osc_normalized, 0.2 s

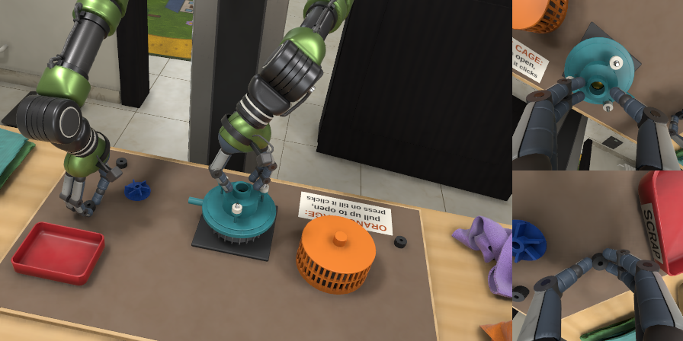R 445 -324 28, 7 -4 -100, 79 -60 8, 15, tips 0 -15 143, 12 16 147, -12 18 147. L 491 -38 134, -2 6 -100, 26 -96 -6, 35, tips 0 27 146, 12 -26 147, -12 -26 147. Base. Camera 1149 -153 740, -74 16 -65, 10 99 12

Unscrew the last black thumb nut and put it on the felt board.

[-0.002, -0.002, 0.055, 0.000, 0.000, 0.000, 0.58, 0.000, -0.047, 0.003, 0.000, 0.046, -0.001, 0.000, 0.040, -0.001, 0.000, 0.000, -0.039, 0.000, 0.000, 0.000, 0.51, 0.000, 0.007, -0.003, 0.000, -0.007, -0.003, 0.000, -0.007, -0.003, 0.000, 0.000, 0.000]
